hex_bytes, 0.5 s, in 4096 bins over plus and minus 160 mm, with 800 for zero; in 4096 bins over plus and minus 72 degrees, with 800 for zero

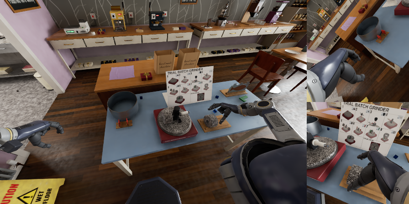R 415 564 405, -49 87 -11, -21 0 98, 96, tips 15 -13 123, 23 101 126, 6 106 126, -10 40 66, -21 40 59. L -450 449 196, 0 100 0, -14 0 -99, 49, tips 15 -15 125, 24 -79 125, 6 -79 125, -10 -40 66, -21 -39 60. Base. Camera 687, 0 73 68, 100 0 0

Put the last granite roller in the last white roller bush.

7228039988008008000008008008008008008008008008008008008008008008008008008008008008007BB800800800800800800800800800800800800800800800800800800
